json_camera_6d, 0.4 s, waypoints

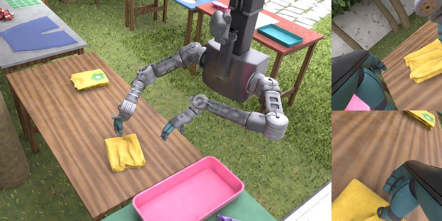R -268 127 1826, -5 91 42, -45 -39 80, 35, tips 15 22 124, 21 73 125, 4 72 125, -12 73 121. L 35 120 1614, -21 80 56, 87 -11 48, 96, tips 15 10 124, 21 -104 124, 4 -105 125, -13 -105 121. Base. Camera 1335, 6 -77 -63
{"right": {"position": [-0.268, 0.127, 1.826], "rotation": [-0.890, 0.151, -0.430, -0.453, -0.391, 0.801], "gripper": 0.035, "thumb": [0.015, 0.022, 0.124], "index": [0.021, 0.073, 0.125], "middle": [0.004, 0.072, 0.125], "ring": [-0.012, 0.073, 0.121]}, "left": {"position": [0.035, 0.120, 1.614], "rotation": [-0.449, -0.588, 0.673, 0.868, -0.110, 0.483], "gripper": 0.096, "thumb": [0.015, 0.010, 0.124], "index": [0.021, -0.104, 0.124], "middle": [0.004, -0.105, 0.125], "ring": [-0.013, -0.105, 0.121]}, "base": [0.000, 0.000, 0.000]}

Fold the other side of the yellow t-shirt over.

{"right": {"position": [-0.270, 0.139, 1.838], "rotation": [-0.952, 0.036, -0.305, -0.294, -0.393, 0.871], "gripper": 0.036, "thumb": [0.015, 0.022, 0.124], "index": [0.021, 0.073, 0.125], "middle": [0.004, 0.072, 0.125], "ring": [-0.012, 0.073, 0.121]}, "left": {"position": [0.036, 0.121, 1.614], "rotation": [-0.449, -0.588, 0.673, 0.869, -0.111, 0.483], "gripper": 0.096, "thumb": [0.015, 0.010, 0.124], "index": [0.021, -0.104, 0.124], "middle": [0.004, -0.105, 0.125], "ring": [-0.013, -0.104, 0.121]}, "base": [0.000, 0.000, 0.000]}
